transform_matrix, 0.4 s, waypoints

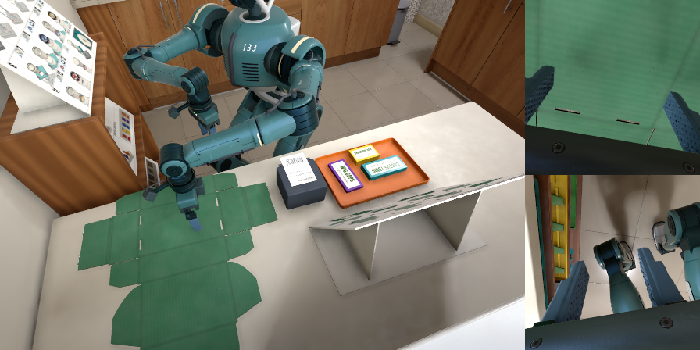R 351 68 73, -1 -1 -100, -14 -99 1, 50. L 560 239 44, 0 0 -100, -55 -83 0, 110. Base. Camera 727 688 717, -44 -45 -78, -67 74 -4
right matrix: 0.990 -0.143 -0.012 0.351 -0.143 -0.990 -0.006 0.068 -0.011 0.008 -1.000 0.073; gripper: 0.050
left matrix: 0.835 -0.551 -0.002 0.560 -0.551 -0.835 -0.002 0.239 -0.001 0.003 -1.000 0.044; gripper: 0.110
base: 0.000 0.000 0.000

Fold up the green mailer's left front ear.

left matrix: 0.840 -0.543 -0.002 0.559 -0.543 -0.840 -0.002 0.240 -0.001 0.003 -1.000 0.016
